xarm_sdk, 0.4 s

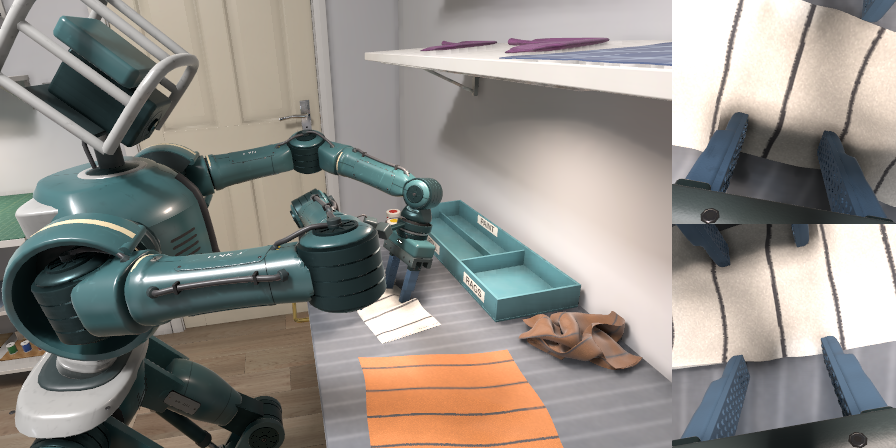R 405 17 37, 33 11 -94, 27 -96 -2, 56. L 499 44 16, -29 -9 -95, -27 96 0, 54. Base. Camera 303 -709 498, 10 92 -39, 99 -13 -7
right.set_servo_cartesian([405.0, 16.7, 37.0, -178.8, -20.2, 15.1])
right.set_gripper_position(430)
left.set_servo_cartesian([498.9, 44.4, 16.2, -179.7, -17.7, -164.5])
left.set_gripper_position(416)
base.move(0.0, 0.0, 0.0)

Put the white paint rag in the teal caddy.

right.set_servo_cartesian([405.3, 17.2, 37.5, -178.8, -20.1, 15.1])
right.set_gripper_position(435)
left.set_servo_cartesian([492.0, 42.7, 14.2, -179.9, -18.0, -164.4])
left.set_gripper_position(419)
base.move(-0.1, 0.0, 0.0)
